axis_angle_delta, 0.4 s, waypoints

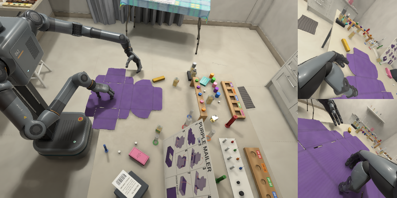R 491 -33 19, 3 -2 -100, 99 17 3, 56, tips 17 10 124, 27 82 124, 6 84 124, -16 84 121. L 669 189 68, -17 -93 -32, -91 3 42, 78, tips 17 0 124, 28 -94 125, 6 -94 124, -17 -94 121. Base. Camera 719 -745 941, 6 60 -80, 100 -2 6

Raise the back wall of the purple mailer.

right position: -0.1 -0.1 -0.5; rotation: -0.55 0.83 -0.13 0.4; gripper: 6.4; thumb: 0.1 -0.6 -0.1; index: 0.0 0.3 0.0; middle: 0.0 0.0 0.0; ring: 0.0 0.0 0.0
left position: 1.0 -0.2 0.1; rotation: -0.88 0.39 0.27 4.7; gripper: 8.0; thumb: 0.0 0.1 0.0; index: 0.0 -0.2 0.0; middle: 0.0 -0.1 0.0; ring: 0.0 -0.1 0.0
base: 0.0 0.0 0.0
